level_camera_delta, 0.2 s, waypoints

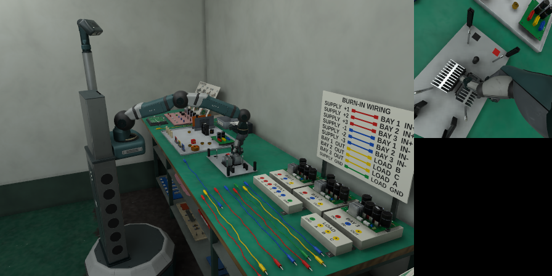R 173 685 1617, 10 80 -59, -20 59 78, 0, tips 73 44 109, 21 44 117, 6 35 74. Base. Camera 1527, -1 33 94, 100 3 0

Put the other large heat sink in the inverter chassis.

R501505501500500500500t486514501i499496498m500500500 B500500500
